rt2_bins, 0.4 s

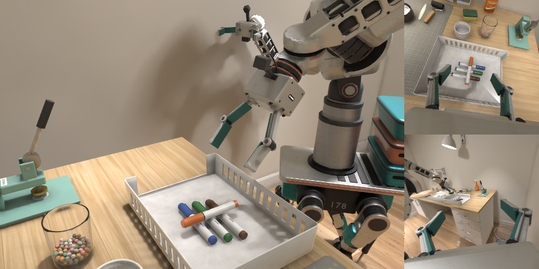R 467 -105 293, 21 98 -7, 98 -21 7, 144. L 360 700 160, 46 46 -76, 70 -71 0, 110. Camera 286 1286 458, 21 -89 -40, -97 -23 0

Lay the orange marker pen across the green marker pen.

1 128 128 128 128 128 128 0 128 128 128 128 128 128 61
